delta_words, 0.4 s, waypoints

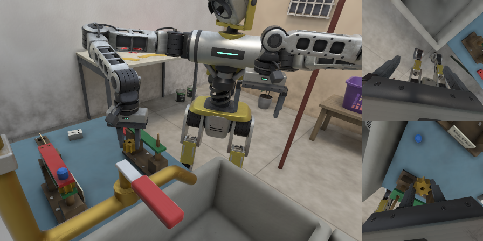R -138 416 566, 0 100 0, -100 0 2, 38. L 247 291 605, 0 100 0, -96 0 26, 110. Base. Camera 568, 3 49 87, 100 -6 0

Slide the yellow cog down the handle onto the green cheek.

R right 65 up 57 away 23 ccw 2 close 10 L up 1 tipaway 0 B500500500
